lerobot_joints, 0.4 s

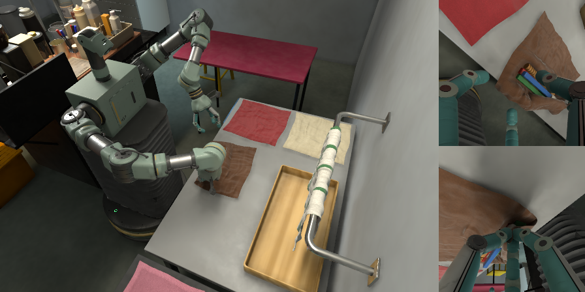R joints 99 24 -102 63 -92 109 -1, 557 -131 837, -28 25 -93, -96 -8 27, 0, tips 0 -8 148, 5 5 149, -5 5 148. L joints 130 32 -127 133 -123 62 77, 462 118 876, 47 -14 -87, 86 -16 48, 75, tips 0 46 146, 39 -22 146, -39 -22 146. Torso joints 198. Base. Camera 925 -731 1769, -31 61 -73, 91 41 -4
{"right_j1.pos": 99.3, "right_j2.pos": 24.0, "right_j3.pos": -102.5, "right_j4.pos": 63.5, "right_j5.pos": -92.3, "right_j6.pos": 109.5, "right_j7.pos": -0.5, "right_grip.pos": 0, "right_thumb_x.pos": 0.0, "right_thumb_y.pos": -8.1, "right_thumb_z.pos": 148.1, "right_index_x.pos": 5.4, "right_index_y.pos": 5.2, "right_index_z.pos": 148.7, "right_middle_x.pos": -5.3, "right_middle_y.pos": 5.2, "right_middle_z.pos": 147.6, "left_j1.pos": 130.4, "left_j2.pos": 32.5, "left_j3.pos": -127.1, "left_j4.pos": 133.4, "left_j5.pos": -123.0, "left_j6.pos": 61.9, "left_j7.pos": 76.6, "left_grip.pos": 53, "left_thumb_x.pos": 0.0, "left_thumb_y.pos": 46.3, "left_thumb_z.pos": 146.4, "left_index_x.pos": 39.0, "left_index_y.pos": -22.3, "left_index_z.pos": 146.3, "left_middle_x.pos": -38.9, "left_middle_y.pos": -22.4, "left_middle_z.pos": 146.2, "t1.pos": 197.9, "forward.pos": 0.0, "left.pos": 0.0, "turn_left.pos": 0.0}

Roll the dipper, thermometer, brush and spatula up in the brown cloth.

{"right_j1.pos": 99.3, "right_j2.pos": 23.9, "right_j3.pos": -102.5, "right_j4.pos": 63.4, "right_j5.pos": -92.3, "right_j6.pos": 109.5, "right_j7.pos": -0.5, "right_grip.pos": 8, "right_thumb_x.pos": 0.0, "right_thumb_y.pos": 9.7, "right_thumb_z.pos": 138.2, "right_index_x.pos": -14.5, "right_index_y.pos": -8.8, "right_index_z.pos": 133.8, "right_middle_x.pos": 12.5, "right_middle_y.pos": -6.9, "right_middle_z.pos": 134.8, "left_j1.pos": 125.3, "left_j2.pos": 44.7, "left_j3.pos": -126.4, "left_j4.pos": 139.8, "left_j5.pos": -138.2, "left_j6.pos": 58.2, "left_j7.pos": 65.6, "left_grip.pos": 47, "left_thumb_x.pos": 0.0, "left_thumb_y.pos": 41.0, "left_thumb_z.pos": 146.1, "left_index_x.pos": 34.3, "left_index_y.pos": -20.0, "left_index_z.pos": 145.9, "left_middle_x.pos": -34.3, "left_middle_y.pos": -20.1, "left_middle_z.pos": 145.9, "t1.pos": 198.2, "forward.pos": -0.2, "left.pos": -0.2, "turn_left.pos": 0.0}
